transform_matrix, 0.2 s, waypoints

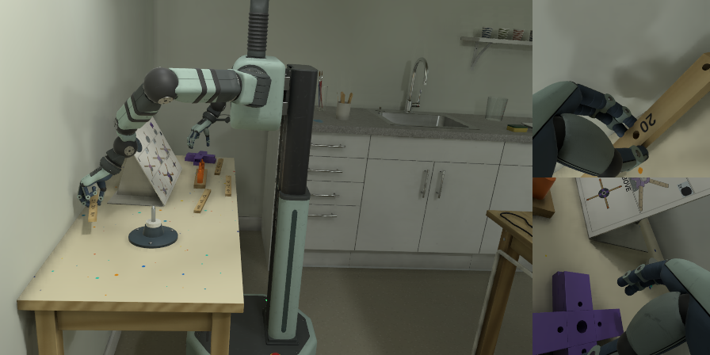R 252 -431 76, 2 1 -100, 81 59 2, 76, tips 13 -5 104, 20 84 105, 5 84 105, -9 34 56. L 532 255 62, 0 1 -100, -96 -28 0, 17, tips 13 -23 104, 21 -52 106, 6 -53 105, -8 -36 47. Base. Camera 148 1633 620, -9 -95 -31, -99 7 7
right matrix: -0.589 0.808 0.020 0.252 0.808 0.589 0.006 -0.431 -0.007 0.020 -1.000 0.076; gripper: 0.076; thumb: 0.013 -0.005 0.104; index: 0.020 0.084 0.105; middle: 0.005 0.084 0.105; ring: -0.009 0.034 0.056
left matrix: 0.282 -0.959 -0.001 0.532 -0.959 -0.282 0.011 0.255 -0.011 -0.002 -1.000 0.062; gripper: 0.017; thumb: 0.013 -0.023 0.104; index: 0.021 -0.052 0.106; middle: 0.006 -0.053 0.105; ring: -0.008 -0.036 0.047
base: 0.000 0.000 0.000

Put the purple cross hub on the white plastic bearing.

right matrix: -0.582 0.813 0.019 0.247 0.813 0.582 0.006 -0.433 -0.006 0.019 -1.000 0.066; thumb: 0.013 -0.004 0.104; middle: 0.005 0.085 0.105
left matrix: 0.274 -0.962 -0.001 0.533 -0.962 -0.274 0.012 0.255 -0.012 -0.002 -1.000 0.062; gripper: 0.002; thumb: 0.015 -0.044 0.097; index: 0.019 -0.042 0.102; middle: 0.005 -0.044 0.101; ring: -0.008 -0.035 0.048
base: 0.000 0.001 0.001
